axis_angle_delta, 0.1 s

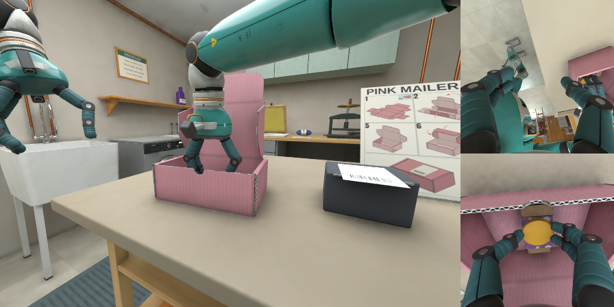R 493 229 47, 14 5 -99, -8 100 4, 41, tips 0 -30 145, 12 29 146, -12 29 146. L 320 444 139, 1 -42 -91, 94 -30 14, 77, tips 0 48 145, 12 -46 147, -12 -47 146. Base. Head 26 10. Camera 186 40 160, 89 43 -17, 43 -90 0

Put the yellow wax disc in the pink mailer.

right gripper: 3.8; thumb: 0.0 -0.1 0.0; index: 0.0 0.1 0.0; middle: 0.0 0.1 0.0
left position: 0.0 0.0 0.0; gripper: 7.7; thumb: 0.0 0.0 0.0; index: 0.0 0.0 0.0; middle: 0.0 0.0 0.0
base: 0.0 0.0 0.0
